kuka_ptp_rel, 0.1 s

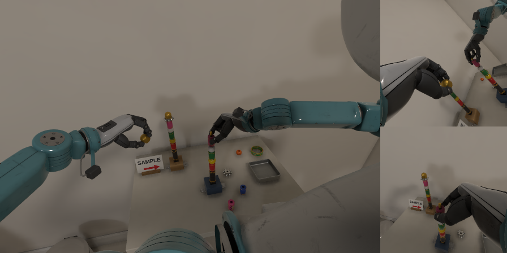R joints 83 15 -83 101 34 -58 110, 524 127 253, 2 68 -74, 100 -1 3, 10, tips 16 29 124, 16 62 125, 7 45 62. L joints 137 95 -133 110 151 -31 -70, 486 338 313, 43 -44 -79, -56 56 -62, 18, tips 15 -30 124, 24 -62 125, 6 -63 125. Torso joints 280. Base. Camera 23 213 635, 84 -3 -55, -9 -99 -9

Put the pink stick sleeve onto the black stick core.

R: PTP_REL {A1 -0.17, A2 0.05, A3 -0.04, A4 0.06, A5 -0.21, A6 0.04, A7 0.05}
R: GRIP(0.0)
L: PTP_REL {A1 -0.01, A2 0.08, A3 0.07, A4 0.08, A5 -0.13, A6 -0.01, A7 0.11}
L: GRIP(2.6)
